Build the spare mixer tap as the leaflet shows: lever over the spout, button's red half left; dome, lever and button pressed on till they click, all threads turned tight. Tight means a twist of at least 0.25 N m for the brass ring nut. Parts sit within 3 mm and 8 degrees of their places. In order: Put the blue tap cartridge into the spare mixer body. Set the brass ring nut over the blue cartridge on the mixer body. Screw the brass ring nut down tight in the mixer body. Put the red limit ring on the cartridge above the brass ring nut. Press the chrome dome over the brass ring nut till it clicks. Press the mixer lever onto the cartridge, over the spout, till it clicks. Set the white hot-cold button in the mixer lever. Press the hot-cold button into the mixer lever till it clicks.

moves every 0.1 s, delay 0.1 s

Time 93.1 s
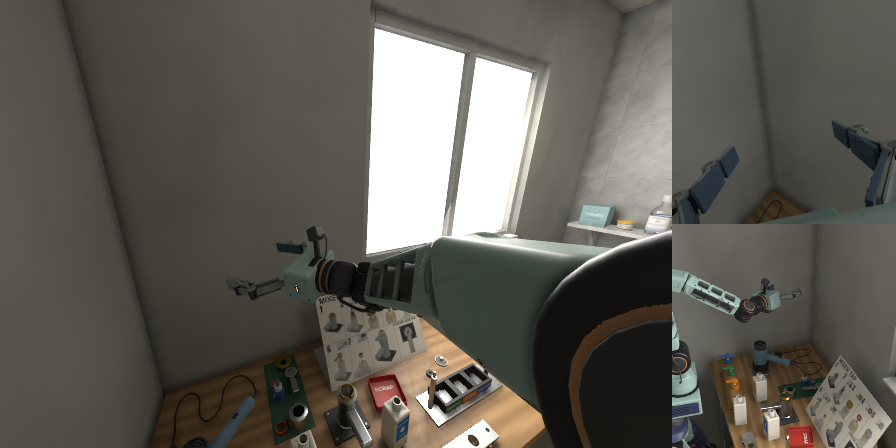C514 R453554370413507548546481586138e525513258

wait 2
Re506500501
hold
Re510501501
R500500500e512502501
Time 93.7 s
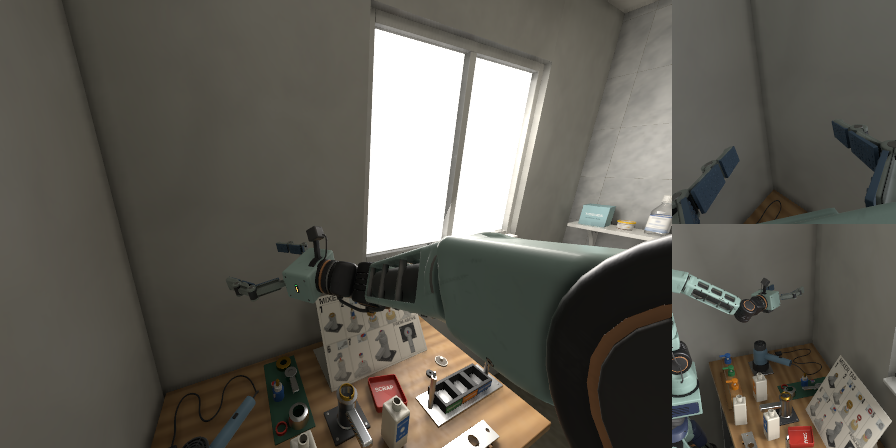C514 R453554370413507548546481587138e527513258

Re510501501
hold
hold
hold
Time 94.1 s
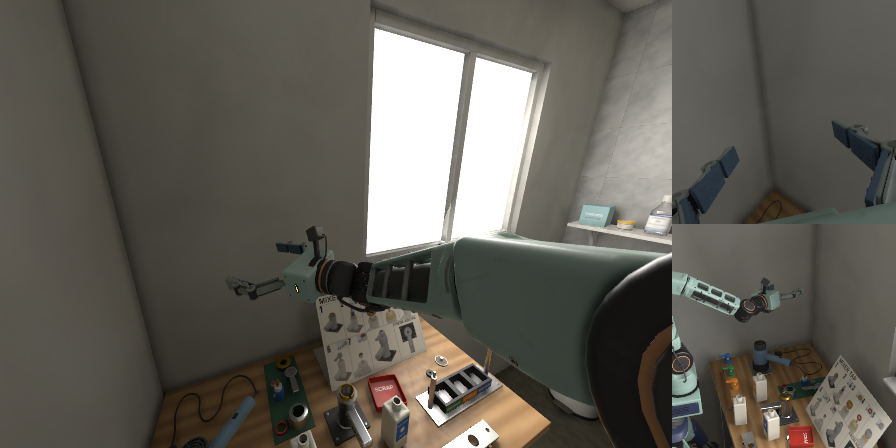C514 R453554370413507548546481587138e530513258

B496500500
B485500500
B469500500
B458500500
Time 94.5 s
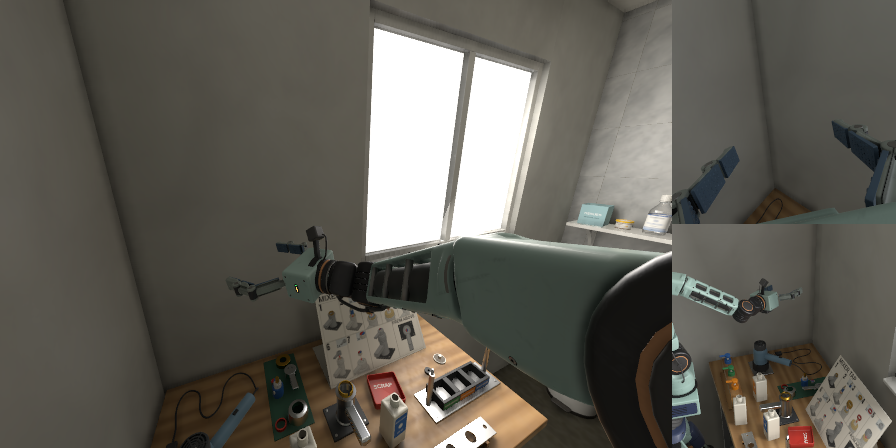C515 R453554369413507548546481587138e530513259

B458500500
B467500500
B483500500
hold
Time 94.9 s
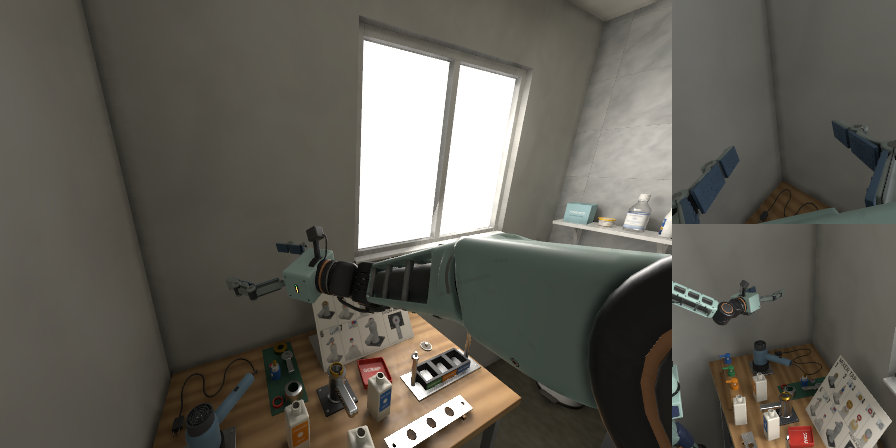C514 R453553370413507548546481586138e530513260

hold
hold
hold
hold
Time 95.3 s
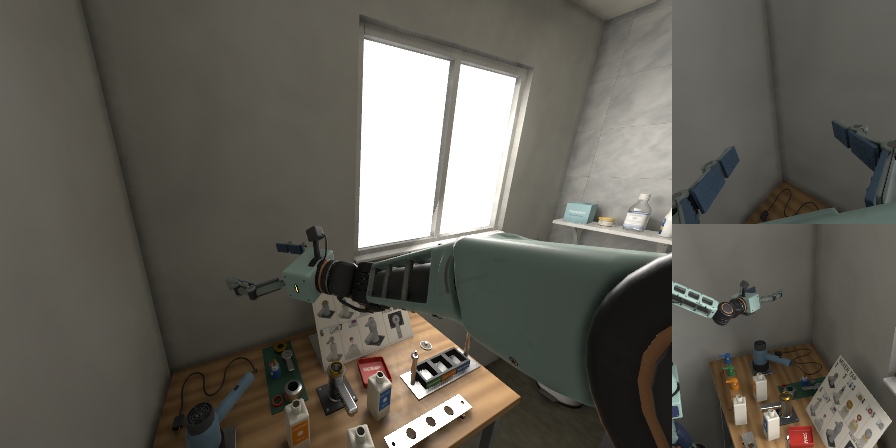C514 R453554370413507548546481587138e530513258

hold
hold
R498503503499501499500
R496510510496503498500
R492519518492505496500
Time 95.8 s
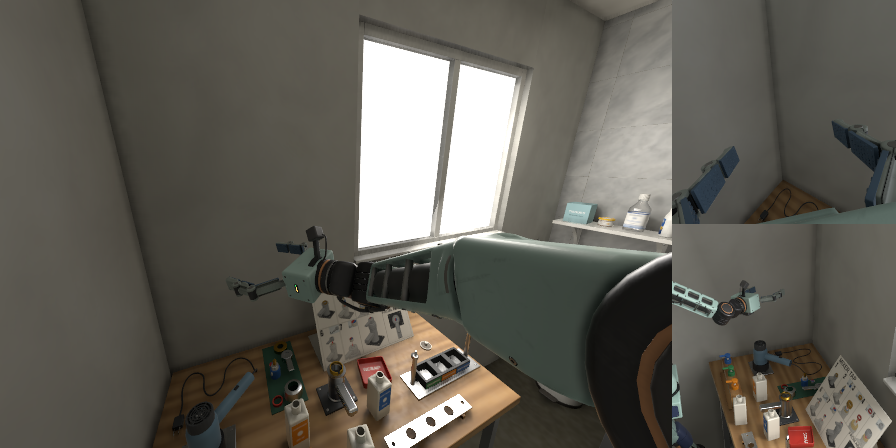C514 R453554370413508549547481586138e530513259

R489527525490507494500
R488535530487510492500
R487543535485513492500
R487549537484515491500
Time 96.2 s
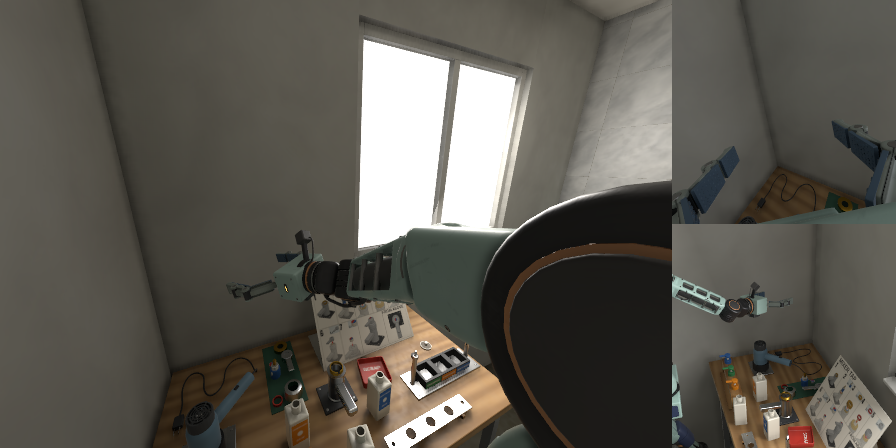C514 R450563378418519554553488584138e524512266

R487555538483517491500
R489560538482520491500e470506536
R491563535483523492500e470509539
R494563531485525493500e471512539
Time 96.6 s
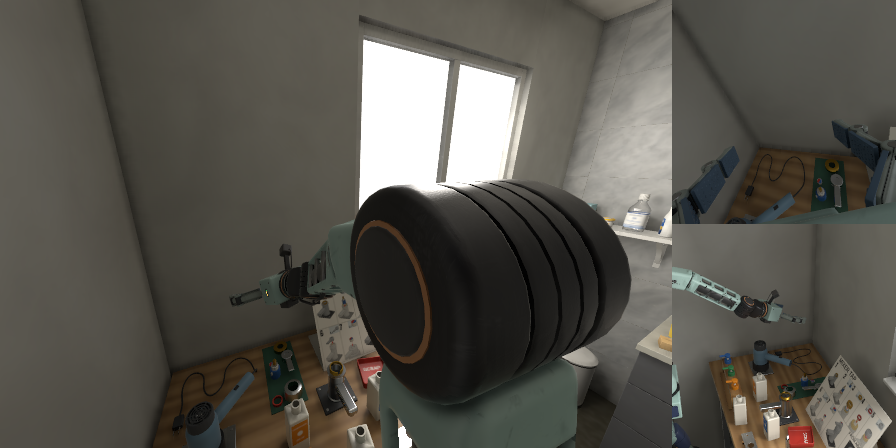C514 R444585395435543563570500572138e512514281

R495564525486526494500e468515541
R497562519487526494500e471519540
R499559512488526495500e474522539
R501552509492526496500e476524536
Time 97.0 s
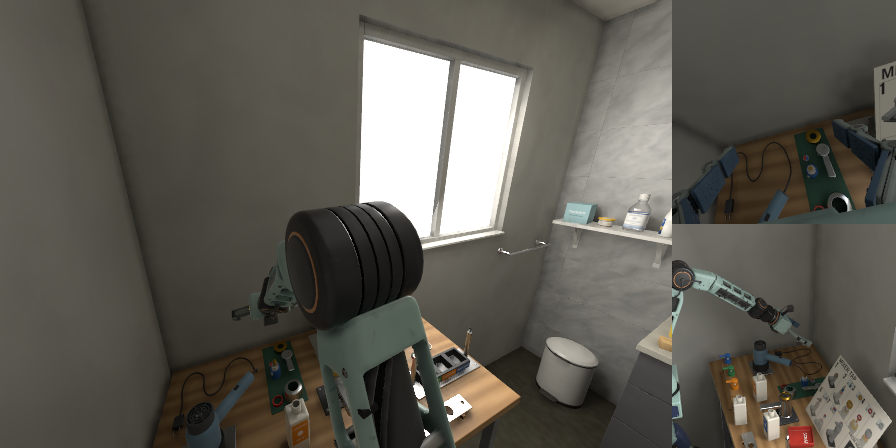C514 R442615408469566568593505537138e499520298

R502552501493525497500e477525534
R503546497494523498500e480525530
R505540494495521498500e484524526
R505532493496518498500e487521522
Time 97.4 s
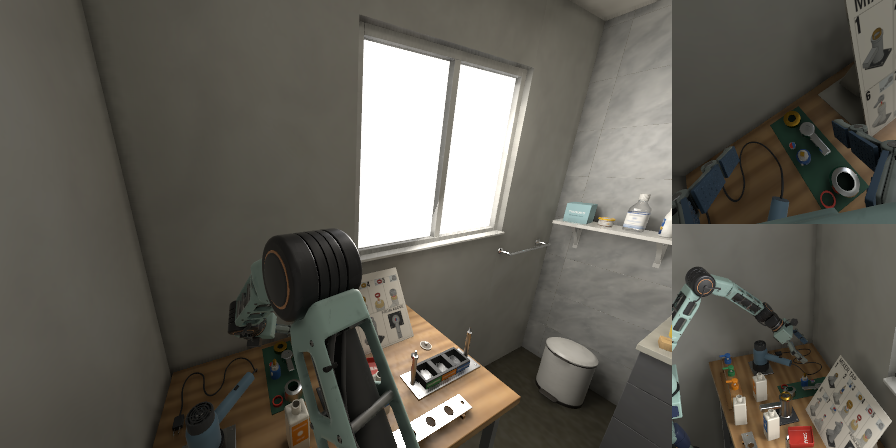C514 R442636410497574567600504500138e490531313

R505526492498515498500e490518518
R504520493499512498500e493515514
R503513495499508499500e495511509
R501507497499504500500e498505504
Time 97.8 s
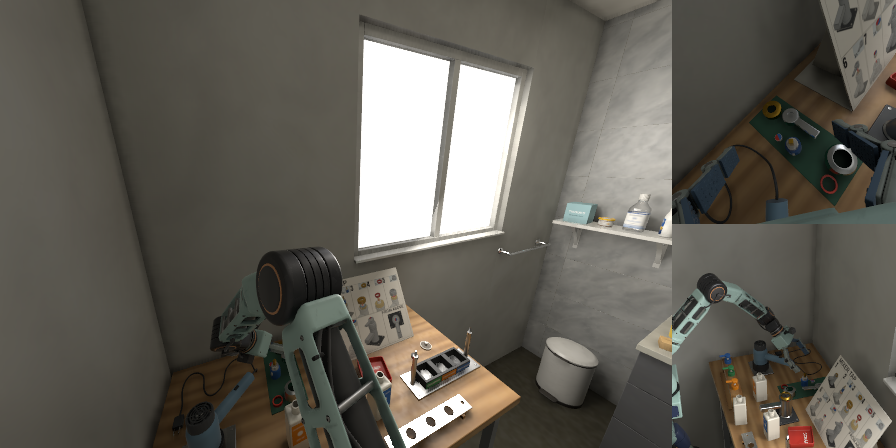C514 R444647407513576564598501478138e485539321

hold
hold
hold
hold
R500503500500500500460
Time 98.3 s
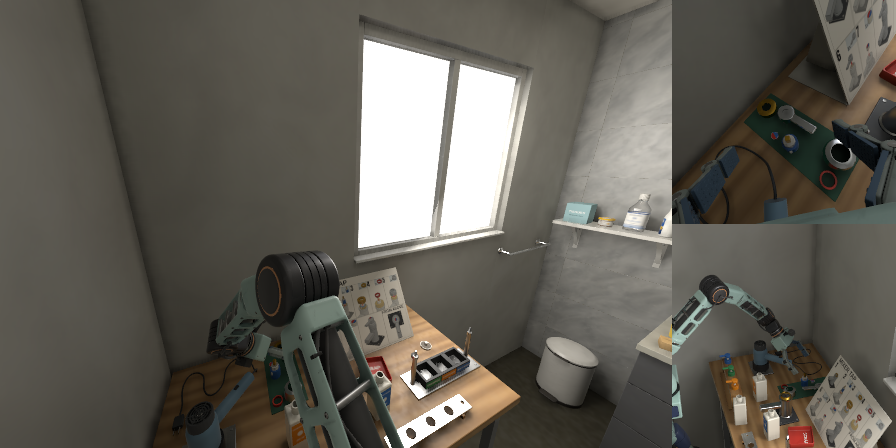C514 R444650406517577562596500473138e485540322

R501507501500500500460
R501512502500500500460
R502515503500500500460
R502516503500500500460
